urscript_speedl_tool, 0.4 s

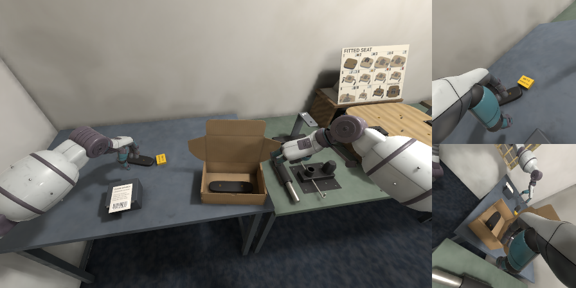R 278 567 487, -1 93 37, -100 1 -5, 35, tips 21 30 153, 30 85 154, 6 85 154. L -382 636 550, -1 100 -1, -6 -1 -100, 47, tips 21 -24 153, 34 -92 155, 9 -93 155. Base. Head 5 44. Camera 741, 0 69 72, 100 0 0

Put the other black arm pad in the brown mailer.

speedl(in_tool([0.000, 0.000, 0.000, 0.00, 0.00, 0.00]), a=5) # right
rq_move(180) # right
set_thumb([0.000, 0.000, 0.000]) # right
set_index([0.000, 0.000, 0.000]) # right
set_middle([0.000, 0.000, 0.000]) # right
speedl(in_tool([-0.035, -0.085, 0.033, -0.02, 0.02, 0.15]), a=5) # left
rq_move(109) # left
set_thumb([0.000, 0.014, 0.000]) # left
set_index([0.000, -0.017, 0.000]) # left
set_middle([0.000, -0.015, 0.000]) # left
set_base([0.000, 0.000, 0.000])
set_head([0.00, 0.00])
